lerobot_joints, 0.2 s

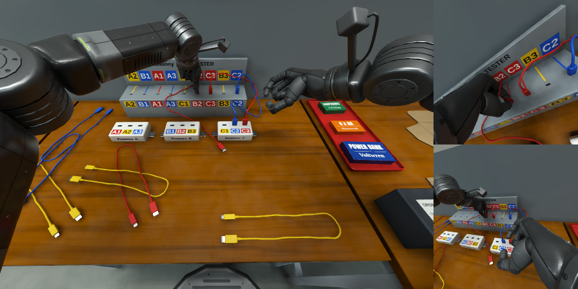R joints 134 60 -107 118 86 -39 85, 534 -118 190, 4 71 -71, 100 -5 0, 15, tips 17 26 106, 17 68 107, 6 43 74, -10 40 66, -21 39 60. L joints 120 11 -107 56 81 -64 57, 736 73 108, 1 -1 -100, -99 -11 -1, 0, tips 14 -39 124, 18 -56 126, 6 -45 63, -10 -43 56, -22 -42 51. Torso joints 136. Base. Head 0 36. Camera 199 -2 424, 65 0 -76, 0 -100 0
{"right_j1.pos": 134.3, "right_j2.pos": 60.3, "right_j3.pos": -107.5, "right_j4.pos": 118.3, "right_j5.pos": 86.0, "right_j6.pos": -38.7, "right_j7.pos": 84.8, "right_grip.pos": 16, "right_thumb_x.pos": 17.3, "right_thumb_y.pos": 25.5, "right_thumb_z.pos": 106.2, "right_index_x.pos": 17.4, "right_index_y.pos": 68.0, "right_index_z.pos": 107.4, "right_middle_x.pos": 6.4, "right_middle_y.pos": 43.0, "right_middle_z.pos": 74.4, "right_ring_x.pos": -9.7, "right_ring_y.pos": 40.0, "right_ring_z.pos": 66.4, "right_little_x.pos": -21.0, "right_little_y.pos": 38.9, "right_little_z.pos": 59.7, "left_j1.pos": 120.3, "left_j2.pos": 11.3, "left_j3.pos": -107.4, "left_j4.pos": 56.5, "left_j5.pos": 80.9, "left_j6.pos": -64.0, "left_j7.pos": 56.7, "left_grip.pos": 0, "left_thumb_x.pos": 14.4, "left_thumb_y.pos": -38.6, "left_thumb_z.pos": 124.4, "left_index_x.pos": 17.8, "left_index_y.pos": -55.9, "left_index_z.pos": 126.2, "left_middle_x.pos": 6.3, "left_middle_y.pos": -44.8, "left_middle_z.pos": 63.0, "left_ring_x.pos": -9.7, "left_ring_y.pos": -42.6, "left_ring_z.pos": 56.0, "left_little_x.pos": -22.0, "left_little_y.pos": -41.7, "left_little_z.pos": 51.3, "t1.pos": 136.2, "forward.pos": 0.0, "left.pos": 0.0, "turn_left.pos": 0.0, "pan.pos": 0.0, "tilt.pos": 35.9}

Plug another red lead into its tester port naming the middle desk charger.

{"right_j1.pos": 134.4, "right_j2.pos": 60.2, "right_j3.pos": -107.4, "right_j4.pos": 118.3, "right_j5.pos": 86.1, "right_j6.pos": -38.8, "right_j7.pos": 84.8, "right_grip.pos": 16, "right_thumb_x.pos": 16.9, "right_thumb_y.pos": 25.5, "right_thumb_z.pos": 106.2, "right_index_x.pos": 17.4, "right_index_y.pos": 68.1, "right_index_z.pos": 107.3, "right_middle_x.pos": 6.4, "right_middle_y.pos": 43.1, "right_middle_z.pos": 74.5, "right_ring_x.pos": -9.7, "right_ring_y.pos": 40.0, "right_ring_z.pos": 66.4, "right_little_x.pos": -21.2, "right_little_y.pos": 39.3, "right_little_z.pos": 59.3, "left_j1.pos": 119.8, "left_j2.pos": 11.4, "left_j3.pos": -107.7, "left_j4.pos": 57.0, "left_j5.pos": 80.8, "left_j6.pos": -63.9, "left_j7.pos": 57.0, "left_grip.pos": 1, "left_thumb_x.pos": 17.2, "left_thumb_y.pos": -59.9, "left_thumb_z.pos": 116.0, "left_index_x.pos": 20.0, "left_index_y.pos": -32.9, "left_index_z.pos": 116.0, "left_middle_x.pos": 6.3, "left_middle_y.pos": -44.8, "left_middle_z.pos": 62.9, "left_ring_x.pos": -9.8, "left_ring_y.pos": -42.8, "left_ring_z.pos": 55.9, "left_little_x.pos": -21.6, "left_little_y.pos": -41.7, "left_little_z.pos": 51.3, "t1.pos": 135.6, "forward.pos": 0.1, "left.pos": -0.1, "turn_left.pos": 0.0, "pan.pos": -0.2, "tilt.pos": 35.9}
